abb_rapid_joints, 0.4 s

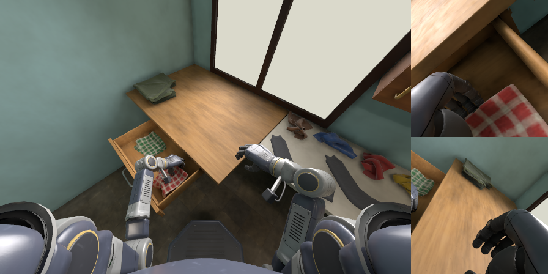R joints 12 -11 7 138 43 -86 -40, 361 -148 923, 28 19 -94, 77 54 34, 31, tips 15 24 124, 21 70 125, 4 70 125, -13 70 121, -28 72 109. L joints 10 2 -2 86 32 -67 -60, 441 160 674, 0 0 -100, -71 71 0, 42, tips 15 -18 124, 21 -75 125, 4 -76 125, -13 -75 121, -28 -77 109. Torso joints 554. Base. Head 0 52. Camera 107 0 1408, 62 0 -79, 0 -100 0
T_ROB_R: MoveAbsJ [12.2,-10.5,6.9,137.7,43.5,-86.0,-39.6], vmax, fine, tool0;
T_ROB_R: g_MoveTo 31.4;
T_ROB_R: Set_thumb [14.9,23.7,124.4];
T_ROB_R: Set_index [21.2,70.2,125.4];
T_ROB_R: Set_middle [3.7,70.0,125.4];
T_ROB_R: Set_ring [-12.6,70.5,121.4];
T_ROB_R: Set_little [-27.7,72.4,108.8];
T_ROB_L: MoveAbsJ [10.3,2.2,-2.3,85.5,31.6,-66.6,-60.5], vmax, fine, tool0;
T_ROB_L: g_MoveTo 42.1;
T_ROB_L: Set_thumb [15.4,-18.4,124.1];
T_ROB_L: Set_index [21.1,-75.2,125.0];
T_ROB_L: Set_middle [4.0,-75.7,124.7];
T_ROB_L: Set_ring [-12.9,-75.1,121.1];
T_ROB_L: Set_little [-27.9,-77.2,109.2];
Set_torso [553.6];
Set_base [0.0,0.0,0.0];
Set_head [0.1,51.9];

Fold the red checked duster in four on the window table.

T_ROB_R: g_MoveTo 32.1;
T_ROB_R: Set_thumb [15.0,22.9,124.5];
T_ROB_R: Set_index [21.3,70.4,125.5];
T_ROB_R: Set_middle [3.7,70.2,125.5];
T_ROB_R: Set_ring [-12.6,70.1,121.5];
T_ROB_L: MoveAbsJ [10.2,2.8,-2.4,86.7,31.2,-68.1,-59.4], vmax, fine, tool0;
T_ROB_L: g_MoveTo 41.8;
T_ROB_L: Set_thumb [15.4,-18.1,124.1];
T_ROB_L: Set_index [21.0,-75.4,125.4];
T_ROB_L: Set_middle [3.7,-76.1,124.9];
T_ROB_L: Set_ring [-13.0,-74.5,121.8];
T_ROB_L: Set_little [-27.9,-77.2,109.0];
